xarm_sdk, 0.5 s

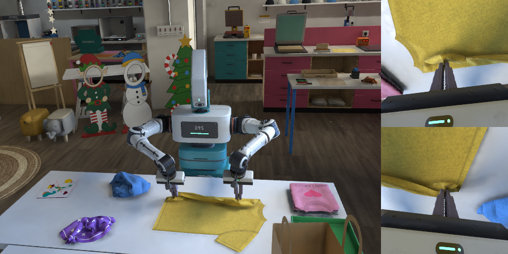R 450 -86 799, -46 0 -89, 0 -100 0, 4. L 489 228 828, -38 0 -92, -1 -100 0, 5. Base. Camera 1930 280 1725, -92 -17 -35, -17 99 -4
right.set_servo_cartesian([450.3, -85.6, 799.5, -180.0, 27.4, -0.2])
right.set_gripper_position(24)
left.set_servo_cartesian([489.0, 228.1, 827.9, 180.0, 22.6, -0.4])
left.set_gripper_position(34)
base.move(0.0, 0.0, 0.0)

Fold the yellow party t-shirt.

right.set_servo_cartesian([464.5, -86.5, 788.4, -180.0, 34.3, 0.1])
right.set_gripper_position(0)
left.set_servo_cartesian([517.0, 228.5, 790.7, 180.0, 27.6, -0.4])
left.set_gripper_position(43)
base.move(-0.1, 0.0, 0.0)
